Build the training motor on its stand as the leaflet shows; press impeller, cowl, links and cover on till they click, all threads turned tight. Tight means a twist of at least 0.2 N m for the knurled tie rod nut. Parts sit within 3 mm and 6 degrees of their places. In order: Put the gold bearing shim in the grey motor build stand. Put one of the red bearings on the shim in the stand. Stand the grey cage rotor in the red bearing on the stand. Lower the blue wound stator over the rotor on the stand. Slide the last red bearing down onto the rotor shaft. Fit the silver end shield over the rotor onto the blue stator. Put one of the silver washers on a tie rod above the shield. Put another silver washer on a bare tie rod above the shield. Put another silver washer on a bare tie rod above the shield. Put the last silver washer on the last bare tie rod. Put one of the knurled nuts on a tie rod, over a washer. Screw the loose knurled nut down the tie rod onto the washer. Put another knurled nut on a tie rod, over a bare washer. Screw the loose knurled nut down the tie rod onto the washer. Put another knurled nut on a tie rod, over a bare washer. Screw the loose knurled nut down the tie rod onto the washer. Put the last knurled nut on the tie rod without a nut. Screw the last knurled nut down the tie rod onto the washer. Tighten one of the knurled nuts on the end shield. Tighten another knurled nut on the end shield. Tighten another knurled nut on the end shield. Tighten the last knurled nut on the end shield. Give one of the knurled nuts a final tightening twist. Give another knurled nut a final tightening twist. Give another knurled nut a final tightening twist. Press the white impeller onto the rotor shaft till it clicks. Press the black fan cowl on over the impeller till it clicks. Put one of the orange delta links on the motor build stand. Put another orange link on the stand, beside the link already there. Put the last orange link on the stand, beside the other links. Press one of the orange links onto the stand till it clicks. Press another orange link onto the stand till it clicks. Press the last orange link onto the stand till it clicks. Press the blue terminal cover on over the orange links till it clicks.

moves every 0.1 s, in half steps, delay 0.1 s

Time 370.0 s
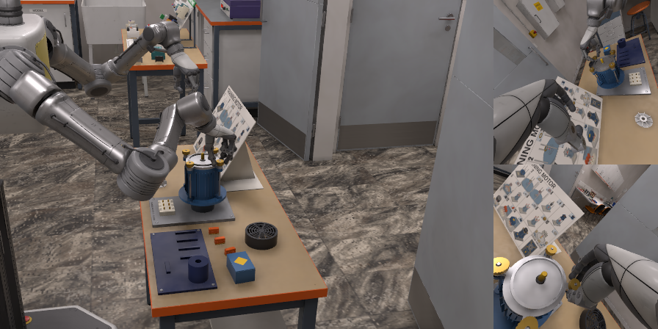C525 R485688656500600500578500563024t515530634i525568635m507572636r488546561e442652555 L451663741499600500422499563018t516473622i517425623m507453580r489457571e362661768

R497490497r500499506
R497468497m500499500r500500504
R497452497502496500500
R494454499502486500500
R493466496500478500500r500500501
